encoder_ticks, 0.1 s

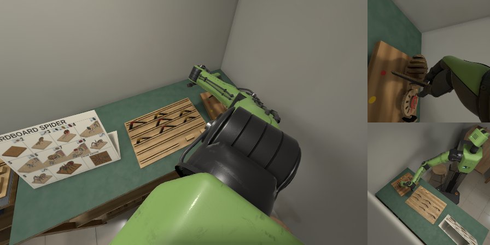R joints 4 52 73 -94 46, 300 -664 164, -63 -20 -75, 30 -95 1, 1, tips 16 39 125, 25 55 126, 6 55 125, -10 43 56. Torso joints 832. Base. Head -52 58. Camera 92 -55 773, 33 -42 -85, -79 -62 0
2096,2643,2874,978,2567,1,16,39,125,25,55,126,6,55,125,-10,43,56,832,0,0,2048,1456,2707

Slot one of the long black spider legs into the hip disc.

2105,2642,2856,963,2572,0,17,52,120,22,46,122,6,50,124,-10,43,56,832,0,0,2048,1457,2707
